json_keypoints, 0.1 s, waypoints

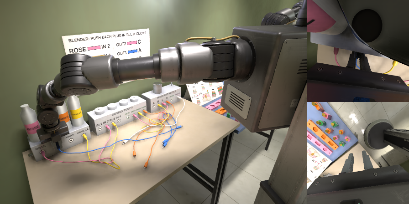R 372 -170 249, 0 0 -100, -100 -2 0, 26. L 320 836 49, 21 11 -97, 47 -88 0, 11. Camera -393 519 590, 88 -16 -45, -19 -98 -2
{"right": {"points": [372.0, -170.4, 369.2, 395.1, -169.7, 249.2, 348.9, -170.8, 249.2]}, "left": {"points": [295.5, 822.5, 165.2, 327.8, 822.1, 48.6, 313.0, 849.9, 48.6]}}

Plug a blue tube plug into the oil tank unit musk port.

{"right": {"points": [374.5, -169.1, 368.6, 397.3, -168.6, 248.5, 351.1, -169.7, 248.6]}, "left": {"points": [294.1, 820.7, 164.1, 332.4, 815.0, 48.2, 310.9, 855.1, 48.1]}}
